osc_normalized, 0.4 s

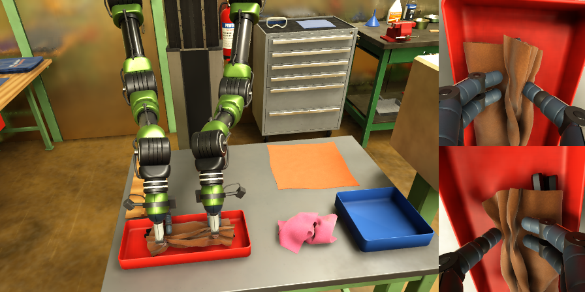R 758 -28 895, 0 0 -100, -100 -8 0, 23, tips 0 -21 146, 12 20 147, -12 20 147. L 731 108 895, 0 1 -100, 100 8 0, 22, tips 0 20 146, 12 -19 147, -12 -19 147. Base. Camera 1353 162 1560, -84 -4 -54, -3 100 -4

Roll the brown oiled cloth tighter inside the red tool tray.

[-0.018, 0.000, 0.045, 0.000, 0.000, 0.000, 0.52, 0.000, -0.013, 0.000, 0.000, 0.009, 0.000, 0.000, 0.009, 0.000, 0.007, 0.001, 0.045, 0.000, 0.000, 0.000, 0.68, 0.000, -0.011, 0.000, 0.000, 0.006, 0.000, 0.000, 0.008, 0.000, 0.000, 0.000, 0.000]
